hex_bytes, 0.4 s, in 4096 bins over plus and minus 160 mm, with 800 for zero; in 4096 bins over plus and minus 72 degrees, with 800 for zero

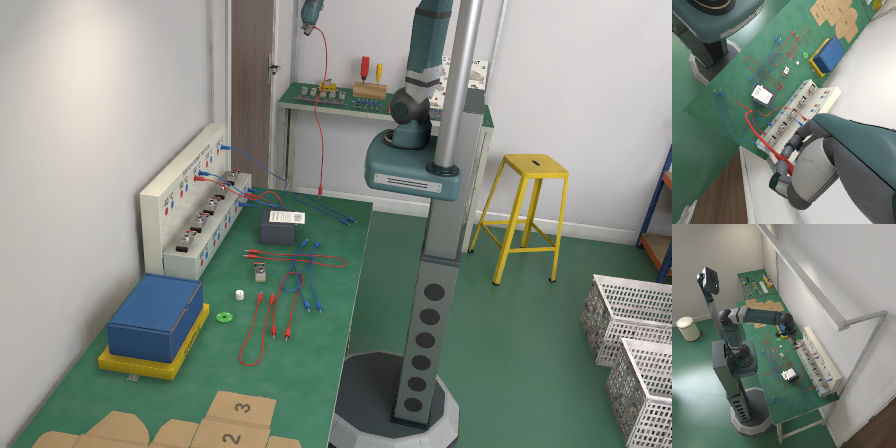R -48 367 1963, -5 69 72, -35 67 -66, 0, tips 18 36 106, 19 56 108, 6 45 63. Base. Camera 1824, 4 47 88, 100 -8 0

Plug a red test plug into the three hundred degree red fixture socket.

81B7D089A8157FE823FFF7F47DF81C80480D80D800800800800800800
